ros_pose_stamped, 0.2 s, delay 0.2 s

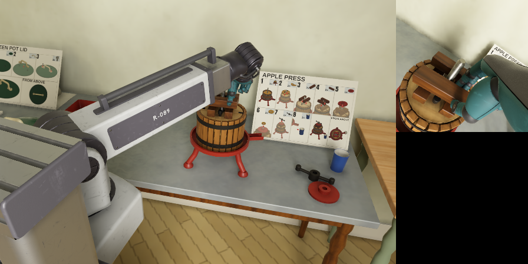R 607 -194 295, 0 17 -99, 99 17 3, 22, tips 15 27 122, 23 65 123, 7 65 122, -8 29 64, -17 31 57. Base. Camera -342 -429 771, 79 29 -53, 36 -93 3
pose: {position: {x: 0.6067, y: -0.1941, z: 0.2948}, orientation: {x: -0.642, y: -0.762, z: -0.064, w: 0.053}}
gripper: {position: 0.0222}
thumb: {thumb_x: 0.0152, thumb_y: 0.0275, thumb_z: 0.1216}
index: {index_x: 0.0229, index_y: 0.0648, index_z: 0.1229}
middle: {middle_x: 0.0070, middle_y: 0.0646, middle_z: 0.1222}
ring: {ring_x: -0.0082, ring_y: 0.0289, ring_z: 0.0645}
little: {little_x: -0.0173, little_y: 0.0309, little_z: 0.0568}
base: {forward: 0.0000, left: 0.0000, turn_left: 0.000}

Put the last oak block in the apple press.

pose: {position: {x: 0.6063, y: -0.1942, z: 0.2859}, orientation: {x: -0.642, y: -0.762, z: -0.066, w: 0.050}}
gripper: {position: 0.0076}
thumb: {thumb_x: 0.0183, thumb_y: 0.0545, thumb_z: 0.1099}
index: {index_x: 0.0210, index_y: 0.0493, index_z: 0.1185}
middle: {middle_x: 0.0059, middle_y: 0.0502, middle_z: 0.1162}
ring: {ring_x: -0.0087, ring_y: 0.0292, ring_z: 0.0633}
little: {little_x: -0.0167, little_y: 0.0309, little_z: 0.0575}
